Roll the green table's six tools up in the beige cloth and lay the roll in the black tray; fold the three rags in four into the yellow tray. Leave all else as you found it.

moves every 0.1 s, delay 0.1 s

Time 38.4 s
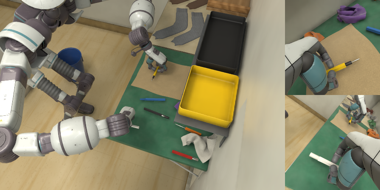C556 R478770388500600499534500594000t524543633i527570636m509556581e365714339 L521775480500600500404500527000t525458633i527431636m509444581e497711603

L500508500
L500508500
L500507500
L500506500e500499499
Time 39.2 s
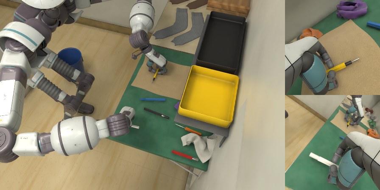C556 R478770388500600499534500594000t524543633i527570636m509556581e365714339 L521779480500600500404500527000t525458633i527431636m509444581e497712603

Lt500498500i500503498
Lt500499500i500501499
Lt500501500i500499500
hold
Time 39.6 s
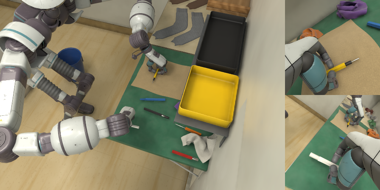C556 R478770388500600499534500594000t524543633i527570636m509556581e365714339 L521779480500600500404500527001t525459634i527430636m509444581e497712603

Li500499500
Lt500501500i500499500
Lt500503500i500497500
Lt500507500i499492500m500501504
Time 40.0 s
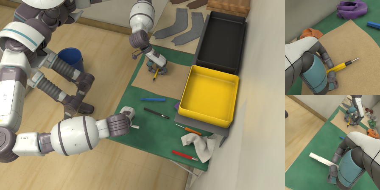C556 R478770388500600499534500594000t524543633i527570636m509556581e365714339 L521779480500600500404500527003t524460633i527429636m509444581e497712603

Lt500506500i499491500m500501507
Lt500503500m500500507
Lt500499500m500500507
Lm500500505
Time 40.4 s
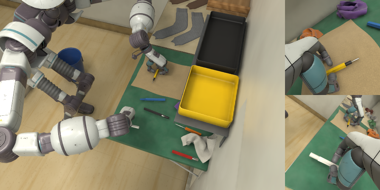C556 R478770388500600499534500594000t524543633i527570636m509556581e365714339 L521779480500600500404500526012t524465633i526420636m509445588e497712603

Lm500501504
Li500500499m500500502
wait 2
L500498500
L500495500
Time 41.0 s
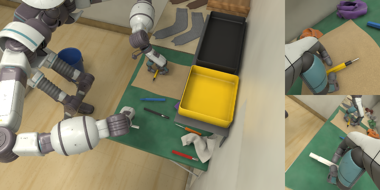C556 R478770388500600499534500594000t524543633i527570636m509556581e365714339 L521779480500600500404500527011t524464633i526420635m509446592e497712603

L500491500
L500488500
L500486500
L499485501
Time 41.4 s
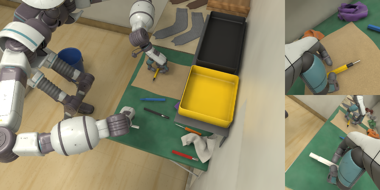C556 R478770388500600499534500594000t524543633i527570636m509556581e365714339 L521775480500600500404500526011t524464633i526420635m509446593e497711603

L499484504
L499483510
L499481519500501500500e491487520
L498479527
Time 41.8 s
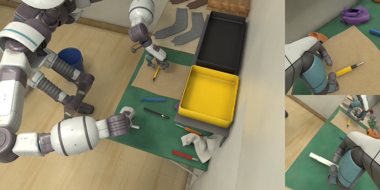C556 R478770388500600500534500594000t524543633i527570636m509556581e365714339 L520768484500600500404500527011t524464633i526420635m509446593e496707608

L498476534500502500500
L497476540
L497476544500502500500e473490543
L497475547e469489544
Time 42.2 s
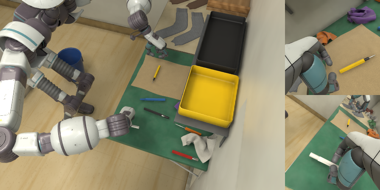C556 R478770388500600500534500594000t524543633i527570636m509556581e365714339 L519758500501600499404501529011t524464633i526420635m509446593e486703624

L497476548501502501500e466492545
L497475548e464494543
L497479545500502500500e463496540
L497480542
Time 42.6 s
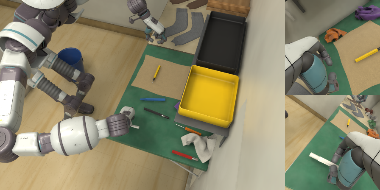C556 R478770388500600500534500594000t524543633i527570636m509556581e365714339 L518748519500600499405501532011t524464633i526420635m509446593e471700642

L497483537
L498486531501501501500
L499491522
L500494514
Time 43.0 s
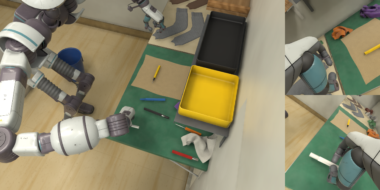C556 R478770388500600499534500594000t524543633i527570636m509556581e365714339 L517742533500600500406500533011t524464633i526420635m509446593e460701653

L500497506
hold
L500500500500500500500
hold
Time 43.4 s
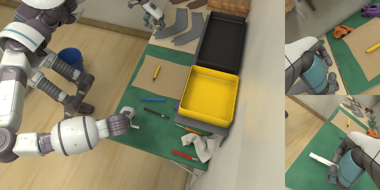C556 R478770388500600499534500594000t524543633i527570636m509556581e365714339 L517741534500600500406500533011t524464633i526420635m509446593e459701654

R501500501
R505498507502500498500
R510495514505500496500
R516491523507500494500
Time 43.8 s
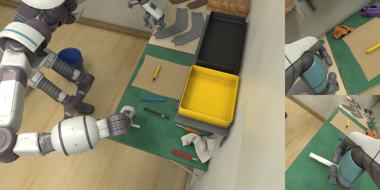C556 R480769391503600502534497594000t524543633i527570636m509556581e365715339 L517741534500600500406500533011t524464633i526420635m509446593e458701654

R520488530509501493500e511503502
R522486532510501492500e511502502
R521484531510502492500
R520484530510502493500
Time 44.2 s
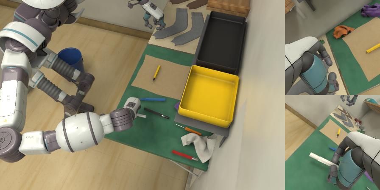C556 R490763404513598515534481592000t524543633i527570636m509556581e370716340 L517741534500600500406500533011t524464633i526420635m509446593e458700654

R520483530511502493500
R521481531511502493500
R521480531511503493500
R521479530512504493500
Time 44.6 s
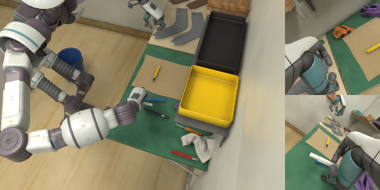C556 R499755417523593529534465587000t524543633i527570636m509556581e376719341 L517741534500600500406500533011t524464633i526420635m509446593e458700654

R520480529512504493500
R519479528511504493500
R519478526511504494500
R519477526512505495500
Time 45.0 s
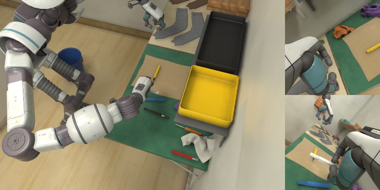C556 R507746429532585541535449578000t524543633i527570636m509556581e381722343 L517741534500600500406500533011t524464633i526420635m509446593e458700654

R520478526512506495500e513505504
R521476526512507495500e513505504
R521475526512507495500
R521476525512508496500
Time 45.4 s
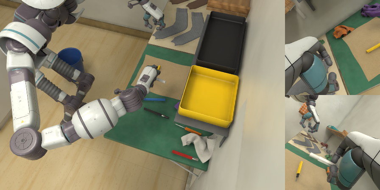C556 R517736441541575551538435565000t524543633i527570636m509556581e387724344 L517741534500600500406500533011t524464633i526420635m509446593e458701654

R522475524513509497500
R523475522513510498500t500503499i501495497
R524476522513511499500
R524479521513513500500
